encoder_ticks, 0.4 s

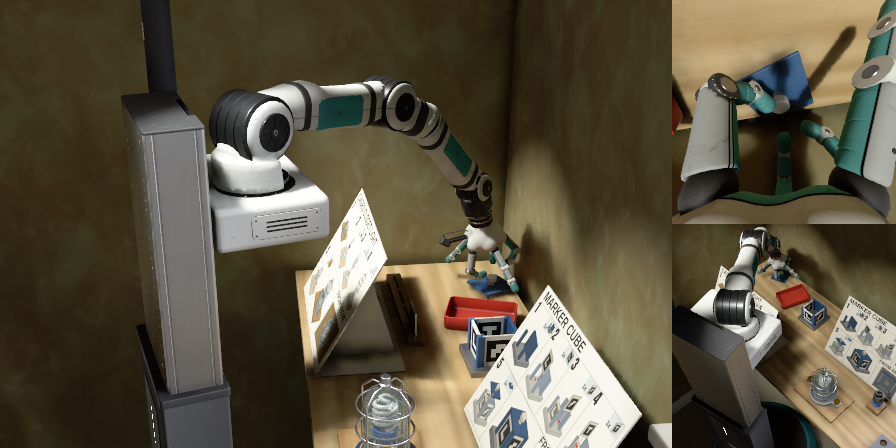R joints -26 88 47 -7 27 14, 736 312 51, 30 8 -95, 91 29 31, 42, tips 0 -29 132, 113 -37 129, 17 23 133, -17 23 132, -113 -37 129. Torso joints 872. Base. Camera -295 -1444 994, 31 87 -38, 94 -34 -2
1754,3049,2586,1968,2358,2210,42,0,-29,132,113,-37,129,17,23,133,-17,23,132,-113,-37,129,872,0,0,2048

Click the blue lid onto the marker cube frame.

1756,3107,2517,1963,2362,2224,35,0,-25,131,112,-37,130,15,21,131,-15,20,131,-112,-36,130,872,0,0,2048
